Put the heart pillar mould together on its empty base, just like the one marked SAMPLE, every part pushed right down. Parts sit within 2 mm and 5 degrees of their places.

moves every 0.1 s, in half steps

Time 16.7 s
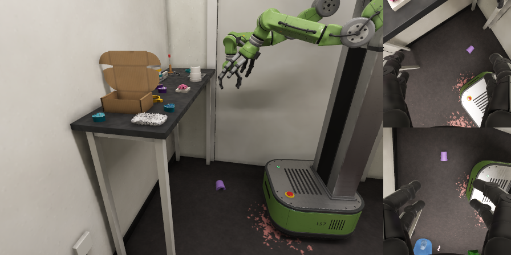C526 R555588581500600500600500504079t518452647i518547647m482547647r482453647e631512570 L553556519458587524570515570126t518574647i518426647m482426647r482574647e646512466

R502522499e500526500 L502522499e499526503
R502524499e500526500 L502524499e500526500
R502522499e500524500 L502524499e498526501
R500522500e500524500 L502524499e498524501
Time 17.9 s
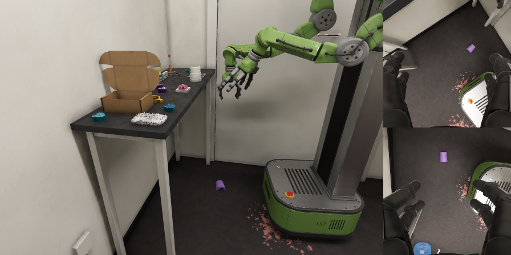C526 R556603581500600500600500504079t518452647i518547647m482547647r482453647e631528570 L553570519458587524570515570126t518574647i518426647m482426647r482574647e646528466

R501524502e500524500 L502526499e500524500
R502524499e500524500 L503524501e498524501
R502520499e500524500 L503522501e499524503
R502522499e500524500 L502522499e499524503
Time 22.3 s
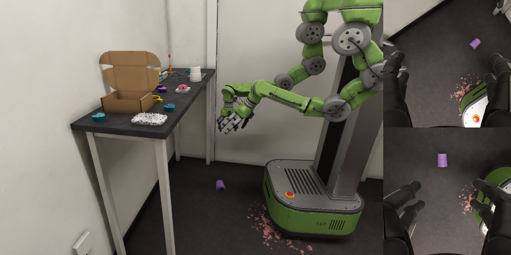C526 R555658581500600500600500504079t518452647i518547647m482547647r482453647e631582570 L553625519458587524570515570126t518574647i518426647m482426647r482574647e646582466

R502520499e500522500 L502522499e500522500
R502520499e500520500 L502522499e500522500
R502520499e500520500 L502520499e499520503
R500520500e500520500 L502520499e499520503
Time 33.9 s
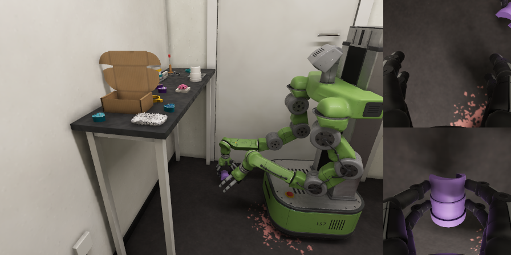C526 R554750581500600500600500503048t518469646i518533647m482536646r482466646e630676570 L553720519458587524570515570126t518574647i518426647m482426647r482574647e646677466

R500448500e500450500 L500450500e500450500
R500440500e500448500 L500442500e498448501
R502438499e500450500 L502440499e498450501
R502444499e500452500 L502444499e498452501
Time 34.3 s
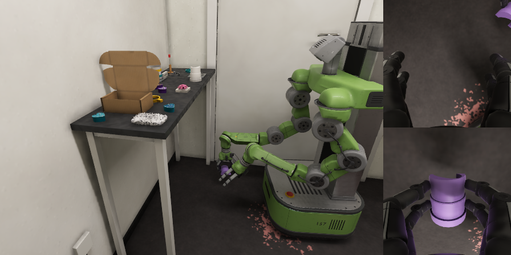C526 R554737581500600500600500503048t518469646i518533647m482536646r482466646e630665570 L553707519458587524570514570126t518574647i518426647m482426647r482574647e645666467

R500452500e498452501 L500452500e500452500
R500454500e498452501 L500454500e500452500
R500450500e500452500 L500452500e500452500
R500448500e500452500 L502450499e500454500
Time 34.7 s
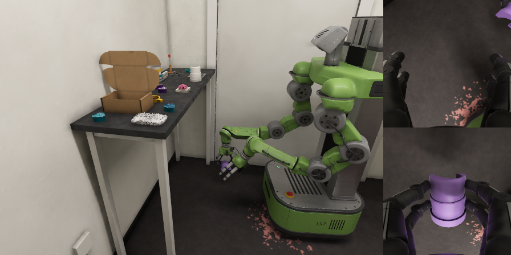C526 R554727581500600500600500503048t518469646i518533647m482536646r482466646e630655570 L553697519458587524570515570126t518574647i518426647m482426647r482574647e645656467

R500454500e498454501 L502454499e500456500
R500456500e500456500 L500456500e500456500
R500456500e500456500 L500458500e500456500
R500452500e500456500 L500454500e500456500
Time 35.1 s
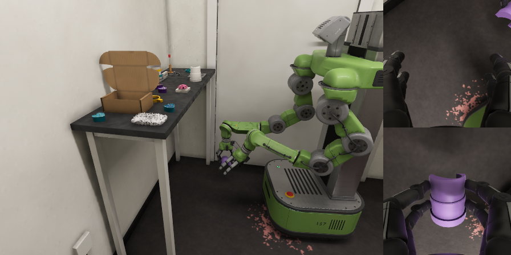C526 R554717581500600500600500503048t518469646i518533647m482536646r482466646e630645570 L553687519458587524570515570126t518574647i518426647m482426647r482574647e645647467

R502456499e500456500 L502456499e500456500
R502456499e500456500 L502454499e500456500
R500454500e500456500 L500454500e500456500
R500452500e500456500 L500454500e498456501
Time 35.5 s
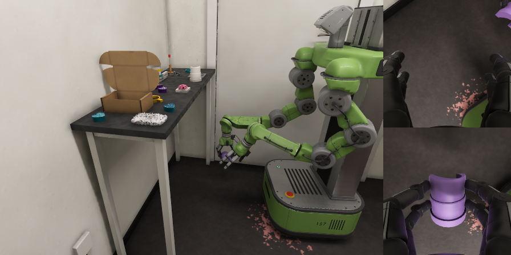C526 R554708581500600500600500503048t518469646i518533647m482536646r482466646e630636570 L553678519458587524570515570126t518574647i518426647m482426647r482574647e645637467

R500452500e500456500 L500454500e500456500
R500454500e500456500 L502454499e500456500
R500456500e500456500 L502456499e500456500
R500454500e500456500 L500456500e500456500
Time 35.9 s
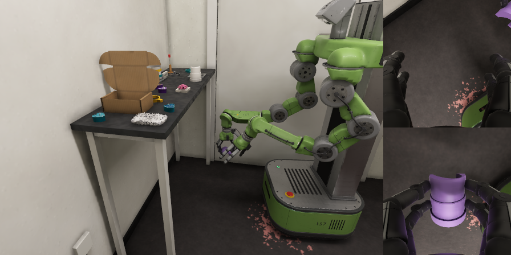C526 R554700581500600500600500503048t518469646i518533647m482536646r482466646e630627570 L553670519458587524570515570126t518574647i518426647m482426647r482574647e645628466

R502458499e500456500 L500458500e500458500
R502456499e500456500 L500456500e500458500
R502456499e500458500 L502456499e500456500
R500454500e500458500 L502454499e500456500
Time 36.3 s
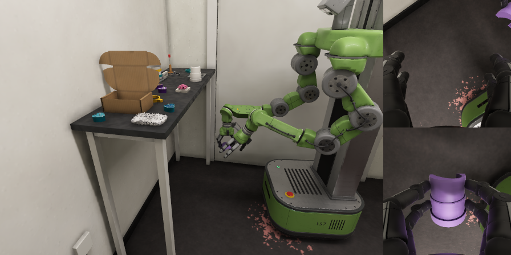C526 R554690581500600500600500503048t518469646i518533647m482536646r482466646e630618570 L553660519458587524570515570126t518574647i518426647m482426647r482574647e645619467

R500456500e498458501 L502456499e500458500
R500460500e498458501 L500462500e500460500
R500468500e498460501 L500470500e500462500
R502476499e498470501 L500476500e500470500
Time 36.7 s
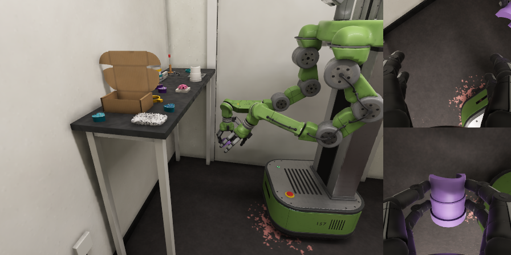C526 R554682581500600500600500503048t518469646i518533647m482536646r482466646e630609570 L553652519458587524570515570126t518574647i518426647m482426647r482574647e645610466

R502484499e500484500 L502486499e500482500
hold
R500496500
hold
hold
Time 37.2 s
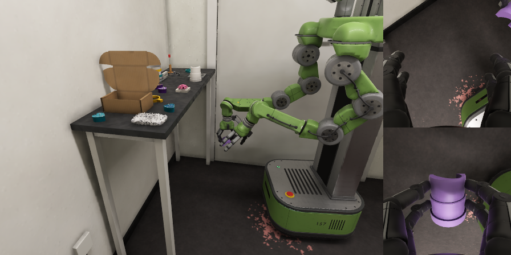C526 R554680581500600500600500503048t518469646i518533647m482536646r482466646e630607570 L553650519458587524570515570126t518574647i518426647m482426647r482574647e646608466

L502496499
R500492500e500494500 L502492499e500494500
R500484500e500486500 L500484500e498488501
R502476499e500476500 L500476500e498478501
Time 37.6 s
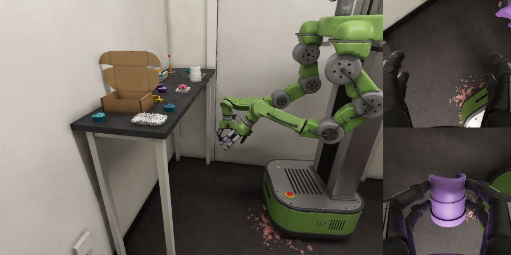C526 R554678581500600500600500503048t518469646i518533647m482536646r482466646e630606570 L553648519458587524570515570126t518574647i518426647m482426647r482574647e646607466

R502470499e500470500 L500470500e500470500
R500460500e500464500 L502462499e500464500
R500454500e500462500 L502456499e498462501
R500450500e500458500 L502450499e498460501
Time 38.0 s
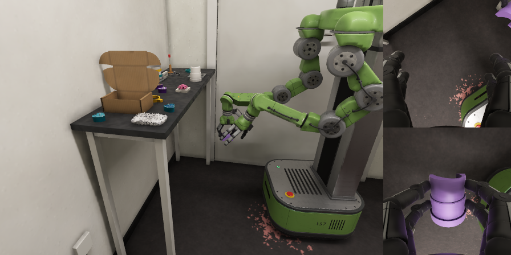C526 R554670581500600500600500503048t518469646i518533647m482536646r482466646e630599570 L553640519458587524570514570126t518574647i518426647m482426647r482574647e646600466

R502452499e500458500 L500452500e498458501
R502456499e500458500 L500456500e498458501
R502456499e500458500 L500456500e498458501
R500456500e498458501 L502456499e500458500
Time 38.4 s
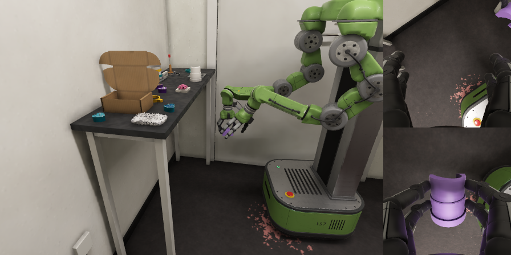C526 R554660581500600500600500503048t518469646i518533647m482536646r482466646e630590570 L553630519458587524570515570126t518574647i518426647m482426647r482574647e645591467

R500458500e498458501 L502458499e500460500
R502458499e500460500 L502460499e500460500
R502458499e500460500 L500458500e498460501
R502460499e500460500 L502460499e500460500
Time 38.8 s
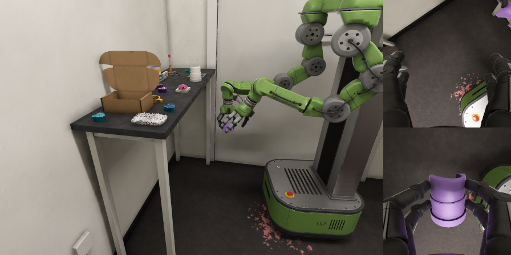C526 R554652581500600500600500503048t518469646i518533647m482536646r482466646e630581570 L553622519458587524570515570126t518574647i518426647m482426647r482574647e645582467

R500460500e498460501 L502460499e500460500
R500458500e498460501 L502460499e500460500
R502458499e500460500 L500460500e498462501
R502458499e500460500 L502460499e500462500
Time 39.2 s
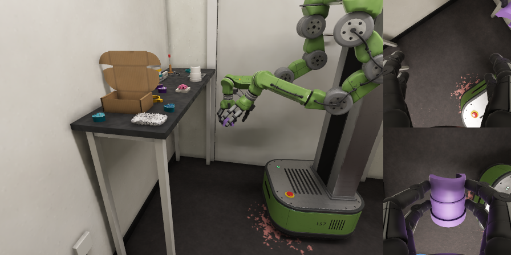C526 R554644581500600500600500503048t518469646i518533647m482536646r482466646e630573570 L553614519458587524570515570126t518574647i518426647m482426647r482574647e645574467

R502460499t500519495i500470490e500462500 L502458499e500460500
R500458500e498462501 L502460499e500460500
R500458500e500460500 L500460500e498462501
R500458500e500460500 L500460500e498462501
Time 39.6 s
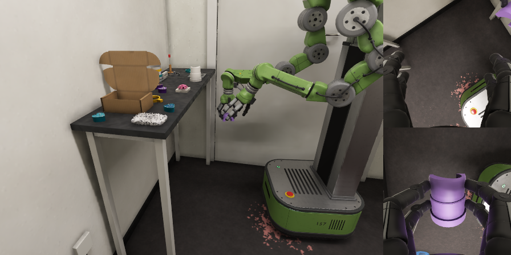C526 R554635581500600500600500503048t518469646i518533646m482536646r482466646e630565570 L553605519458587524570515570126t518574647i518426647m482426647r482574647e645566467

R502460499e500462500 L502458499e500460500
R502460499e500462500 L502460499e500462500
R502460499e500462500 L502462499e500462500
R502460499e500462500 L502462499e500462500
